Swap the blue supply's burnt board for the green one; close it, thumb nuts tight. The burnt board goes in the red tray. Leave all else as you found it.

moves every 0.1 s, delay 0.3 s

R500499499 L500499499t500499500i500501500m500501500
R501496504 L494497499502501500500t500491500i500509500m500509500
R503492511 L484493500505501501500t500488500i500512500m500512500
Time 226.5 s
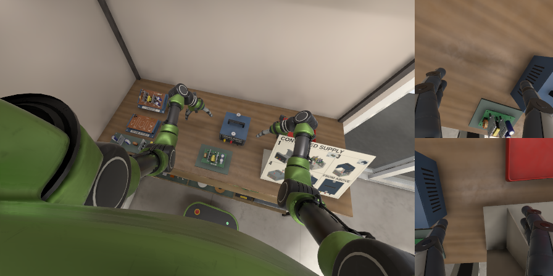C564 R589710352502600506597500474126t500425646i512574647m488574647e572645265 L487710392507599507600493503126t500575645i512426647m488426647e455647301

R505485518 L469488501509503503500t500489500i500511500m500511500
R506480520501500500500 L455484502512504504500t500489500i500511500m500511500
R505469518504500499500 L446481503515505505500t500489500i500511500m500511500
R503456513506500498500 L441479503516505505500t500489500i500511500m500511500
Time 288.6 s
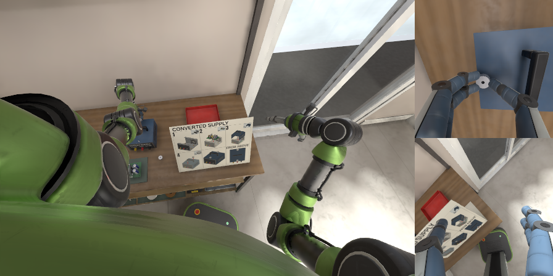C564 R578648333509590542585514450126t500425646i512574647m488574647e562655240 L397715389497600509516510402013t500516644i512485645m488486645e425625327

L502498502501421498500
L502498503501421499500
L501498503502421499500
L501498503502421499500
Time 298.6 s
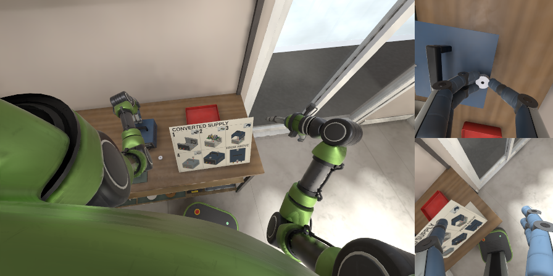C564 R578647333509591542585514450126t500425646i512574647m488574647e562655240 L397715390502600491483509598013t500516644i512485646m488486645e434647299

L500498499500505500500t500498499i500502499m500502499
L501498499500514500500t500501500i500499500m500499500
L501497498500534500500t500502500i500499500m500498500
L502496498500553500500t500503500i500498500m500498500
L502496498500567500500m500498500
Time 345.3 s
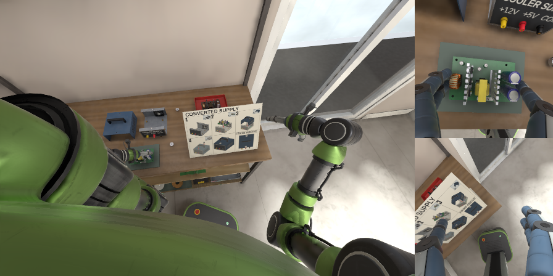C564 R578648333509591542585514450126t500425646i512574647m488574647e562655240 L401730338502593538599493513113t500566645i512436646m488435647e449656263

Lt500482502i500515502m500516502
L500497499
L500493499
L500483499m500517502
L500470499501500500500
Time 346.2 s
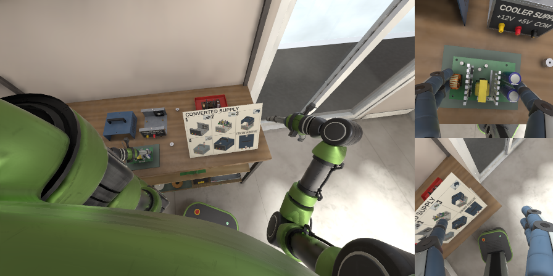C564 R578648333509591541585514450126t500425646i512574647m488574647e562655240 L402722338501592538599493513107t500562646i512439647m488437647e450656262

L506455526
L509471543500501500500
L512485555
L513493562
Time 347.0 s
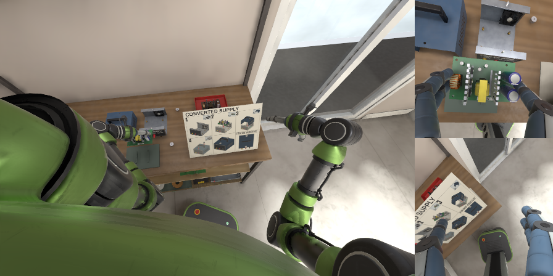C564 R578648333509591541585514450126t500425646i512574647m488574647e562655240 L406702360502593538599493512107t500562646i512439647m488437647e443656271

L513499559501501500500
L512499552
L509503539
L506507524
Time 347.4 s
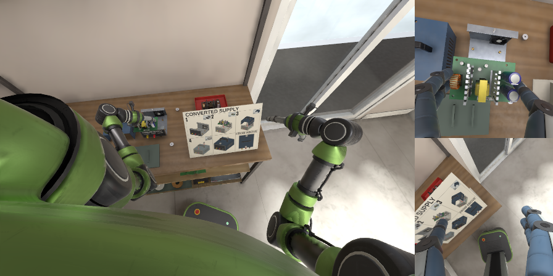C564 R578648333509591542585514450126t500425646i512574647m488574647e562655240 L410702379503593538599493510107t500562646i512439647m488437647e438653281

L503508511
hold
hold
hold
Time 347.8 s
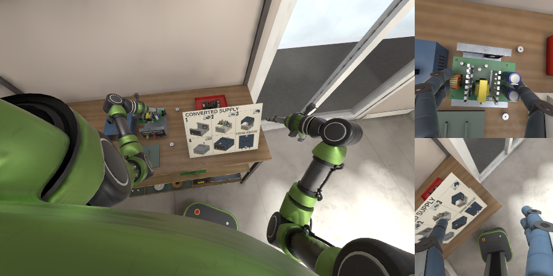C564 R578648333509591541585514450126t500425646i512574647m488574647e562655239 L413704392503592538599493510107t500562646i512439647m488437647e434649292

hold
hold
L501508500499500500500
L501519500
L501531500498499501500
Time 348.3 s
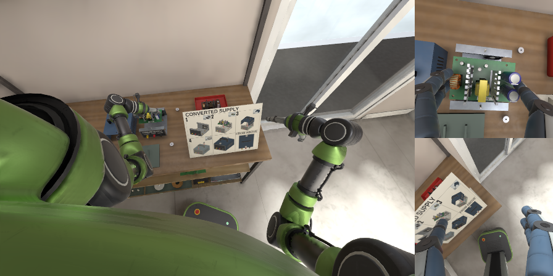C564 R578648333509591542585514450126t500425646i512574647m488574647e562655240 L413705393503592538599493510107t500562646i512439647m488437647e434649293

L501538500
L501537500
L501532499
L501523498500500500500
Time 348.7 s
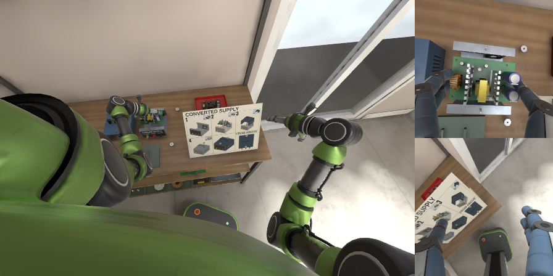C564 R578648333509591542585514450126t500425646i512574647m488574647e562655240 L413712393502593537599493510107t500562646i512439647m488437647e434648295

L500515498
L500507498
hold
hold
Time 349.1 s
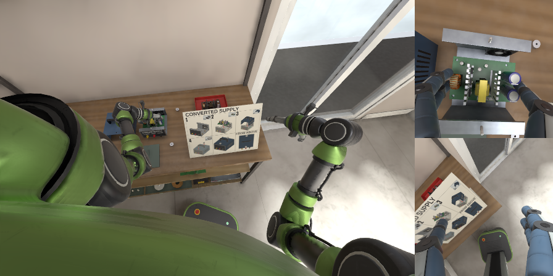C564 R578648333509591541585514450126t500425646i512574647m488574647e562655240 L414723393502593536599494511107t500562646i512439647m488437647e433647297

hold
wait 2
L501498498
hold
hold
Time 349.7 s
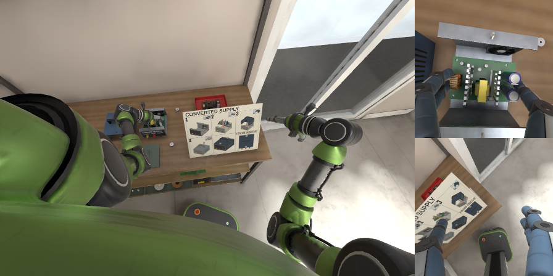C564 R578648333509591541585514450126t500425646i512574647m488574647e562655240 L414724393502593536599494511107t500562646i512439647m488437647e432647297

L501502498
L501506498
L501509498
L501509498500500500500
L501509498
L501507499i500514501m500518502
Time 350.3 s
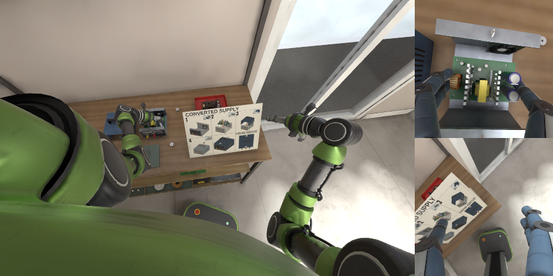C564 R578648333509591542585514450126t500425646i512574647m488574647e562655240 L414726393502593536599494511107t500562646i512439647m488437647e432647298

L501505499
hold
hold
hold
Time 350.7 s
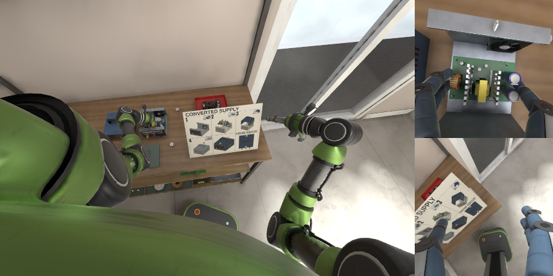C564 R578648333509591542585514450126t500425646i512574647m488574647e562655240 L414730393502593536599494511107t500562646i512439647m488437647e432646299

hold
Lt500492501i500507501m500509501
L501499498t500501500i500501500m500501500
L501498498t500501500i500499500m500498500
L501497498t500503500i500497500m500497500
L501496499t500503500i500496500m500496500
L500494499t500508500i500492500m500493500
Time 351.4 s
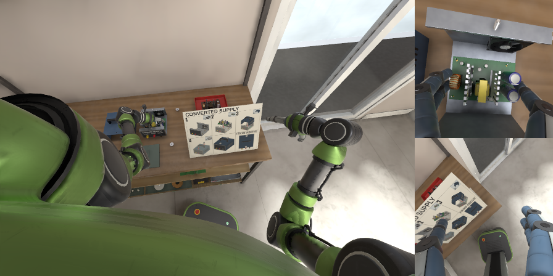C564 R578648333509591541585514450126t500425646i512574647m488574647e562655240 L414730393502593536599493511109t500563645i512437646m488436646e431646300

L500484499t500509500i500492500
L500473499m500496500
L500463499t500503500
L501460498
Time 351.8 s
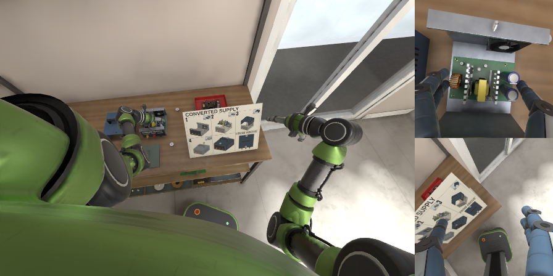C564 R578648333509591542585514450126t500425646i512574647m488574647e562655240 L414729393502593536599493511122t500569645i512431646m488430646e431646299

L501469498
hold
hold
hold
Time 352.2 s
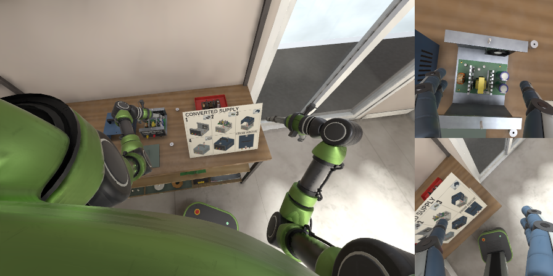C564 R578648333509591542585514450126t500425646i512574647m488574647e562655240 L414716393502593536599494511126t500574645i512427646m488427646e434648295

hold
hold
L500499499
L500496499t500491500i500509500m500509500
L500491499t500488500i500513500m500513500
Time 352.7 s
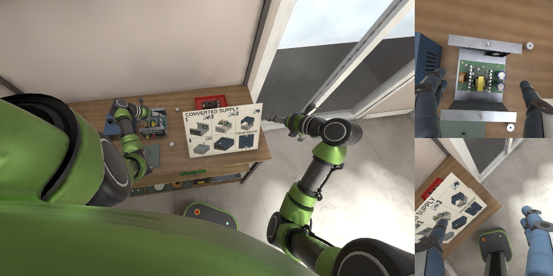C564 R578648333509591541585514450126t500425646i512574647m488574647e562655240 L414715393502593536599494511126t500574645i512427646m488427646e434648295

L500480499t500489500i500512500m500512500
L499467498500499500500t500489500i500512500m500512500
L491461494499493500500t500489500i500512500m500512500
L478466487498484501500t500489500i500512500m500512500
L466477481498475501500t500489500i500512500m500512500
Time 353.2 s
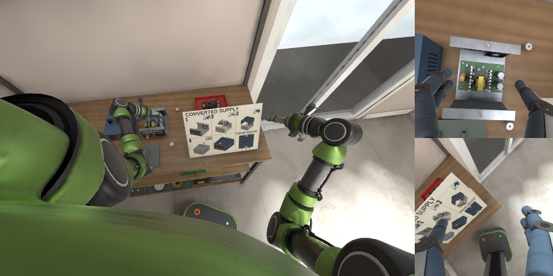C564 R578648333509591542585514450126t500425646i512574647m488574647e562655240 L414712393502593536599494511106t500563646i512440646m488440647e434649294

L458487477498469501500t500489500i500512500m500512500
L454493476498466502500t500489500i500512500m500512500
L452496476497465502500t500489500i500512500m500512500
L452497476497465502500t500488500i500512500m500512500
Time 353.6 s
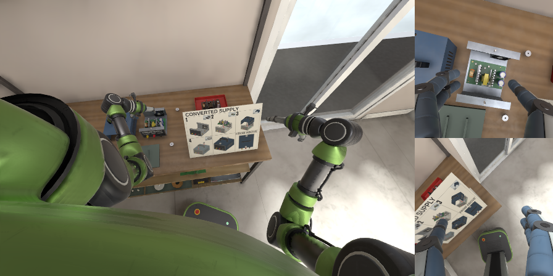C564 R578648333509591541585514450126t500425646i512574647m488574647e562655240 L408702390496594534597495525082t500551646i512452646m488452647e434650290

L453497476497465502500t500489500i500505500m500505500
L452497476498465503500t500495500i500505500m500505500
L453497476497465503500i500501500m500501500
L452497476497465503500t500495498i500505499m500506499
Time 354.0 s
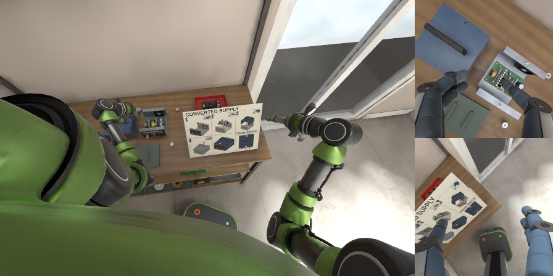C564 R578648333509591542585514450126t500425646i512574647m488574647e562655240 L390700382482595526577498564051t500536646i512467647m488468647e435652284

L452497476497465503500t500498500i500502500m500501500
L452497476497466503500t500493498i500504499m500504499
L452497477497466503500t500501500i500500501m500499500
L454497478498467503500t500501500
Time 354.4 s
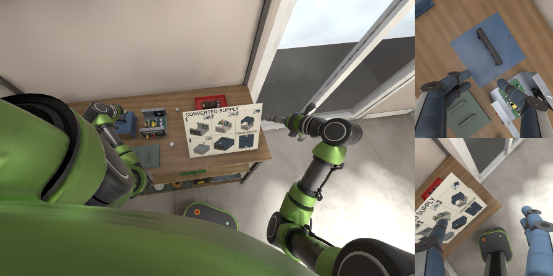C564 R578648333509591542585514450126t500425646i512574647m488574647e562655240 L376700375472595515550501586045t500532646i512470646m488470647e434652283

L458497480498470502500
L467497483498476502500
L475497487499482502500
L485498491499489502500
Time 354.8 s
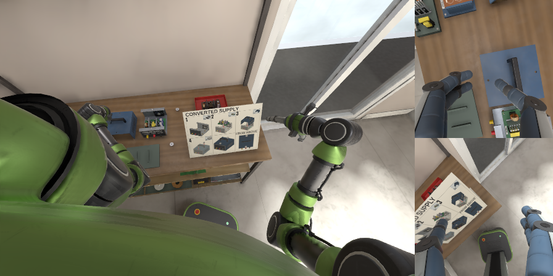C564 R578648333509591542585514450126t500425646i512574647m488574647e562655240 L359699368467594499514505599040t500529645i512472647m488472646e431651285

hold
hold
L500499498500499500500
hold
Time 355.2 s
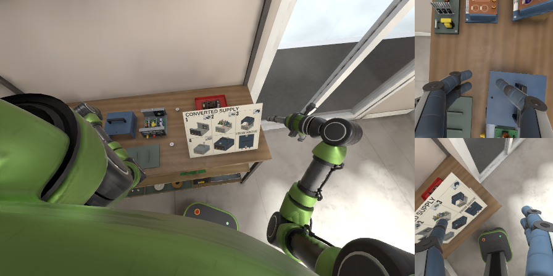C564 R578648333509591542585514450126t500425646i512574647m488574647e562655240 L349699363467594490489507599041t500530645i512471647m488471646e428650287

hold
B501500500
L501498499 B507499500
B519497500
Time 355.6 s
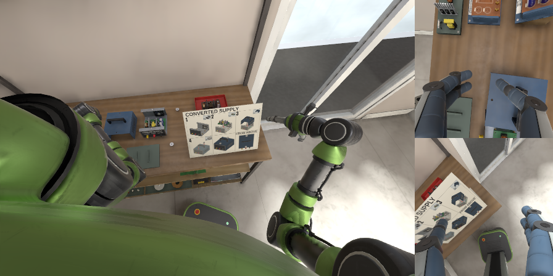C564 R578648333509591542585514450126t500425646i512574647m488574647e562655240 L349699362467594489488507599041t500530645i512471647m488471646e428650287

B532494500
B541493500
B545492500
B544492500
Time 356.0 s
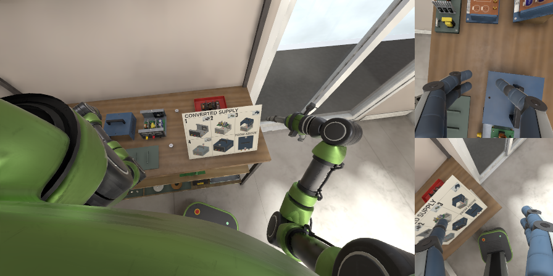C563 R579647334509590542585514450126t500425646i512574647m488574647e563655242 L350699364467594490488507599041t500530645i512471647m488471646e429650288

B538493500
B528496500
B514498500
hold
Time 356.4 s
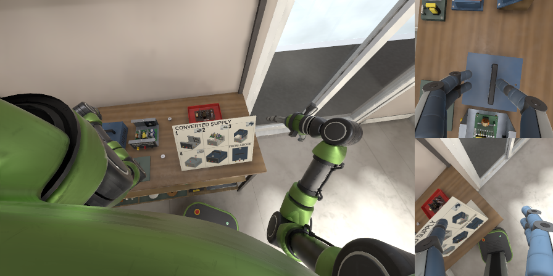C564 R578648332509591541585514450126t500425646i512574647m488574647e561655238 L348699361466594489488508599041t500530645i512471647m488471646e426650284

hold
hold
hold
hold
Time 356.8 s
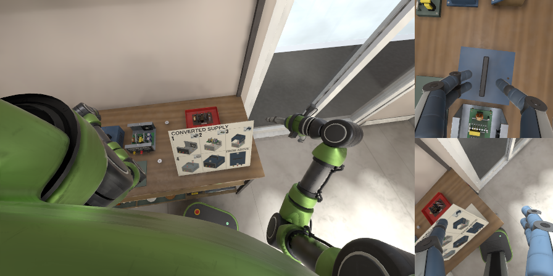C564 R578647332509591542585514450126t500425646i512574647m488574647e561655238 L349699361467594489488507599041t500530645i512471647m488471646e427650285

hold
hold
hold
hold
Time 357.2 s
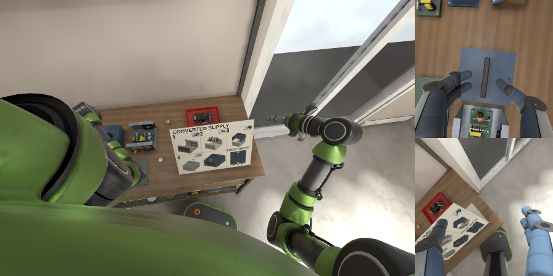C564 R578648333509591541585514450126t500425646i512574647m488574647e562655240 L349699363467594489488507599041t500530645i512471647m488471646e427650287

hold
hold
hold
L501500500i500502499
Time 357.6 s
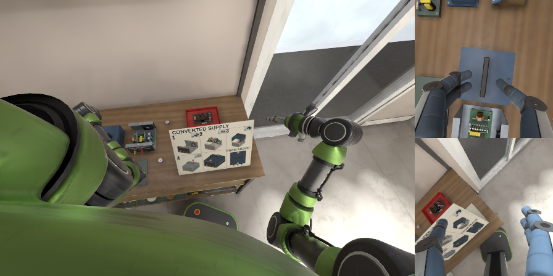C564 R578647333509590542585514450126t500425646i512574647m488574647e562655240 L349699363467594489488507599041t500530645i512471647m488471646e428650287

L500504500t500496500i500506499m500504500
L500509499
L499515499500501500500t500496500i500505500m500504500
L499520500t500496500i500504500m500504500
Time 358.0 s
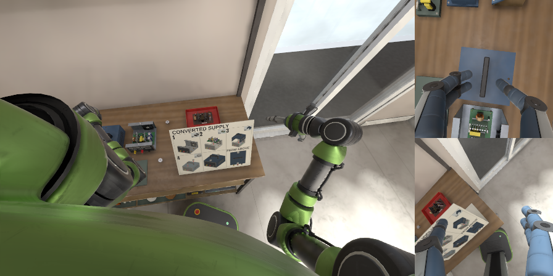C564 R578648333509591541585514450126t500425646i512574647m488574647e562655240 L349699362467594489488507599040t500529645i512473646m488472646e427650287

L500521500t500496500i500504500m500504500
L500519500t500496500i500504500m500504500
L501516499t500496500i500504500m500504500
L501513499t500496500i500504500m500504500
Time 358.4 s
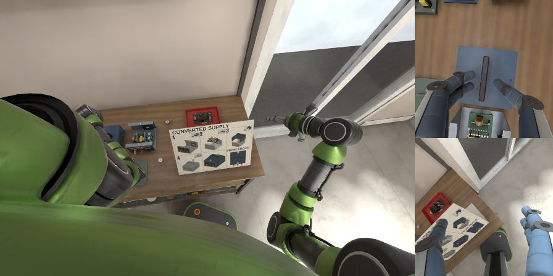C564 R578648333509591542585514450126t500425646i512574647m488574647e562655240 L349705363467594489489508599029t500524645i512479646m488477646e427649288

L501510499t500496500i500504500m500504500
L501507499t500496500i500504500m500504500
Lt500496500i500504500m500504500
Lt500496500i500499500m500504500
